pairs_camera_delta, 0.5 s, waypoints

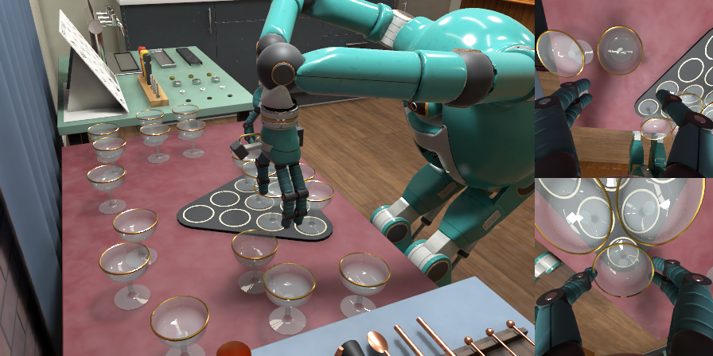R 6 -93 1124, -2 88 48, -97 -13 20, 73, tips 0 -47 145, 12 43 146, -12 43 146. L 17 42 760, -1 87 49, -44 -44 78, 91, tips 0 55 145, 12 -54 146, -12 -53 147. Base. Camera 1290, 1 -87 -49

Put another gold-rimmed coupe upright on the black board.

R: position x=+0 y=-22 z=-1 rotation rx=-0.2 ry=+0.2 rz=-0.4 grip=+19 thumb thumb_x=+0 thumb_y=-9 thumb_z=+0 index index_x=+0 index_y=+11 index_z=+0 middle middle_x=+0 middle_y=+11 middle_z=+0 | L: position x=+0 y=+0 z=+1 grip=+1 thumb thumb_x=+0 thumb_y=+0 thumb_z=+0 index index_x=+0 index_y=+0 index_z=+0 middle middle_x=+0 middle_y=+0 middle_z=+0
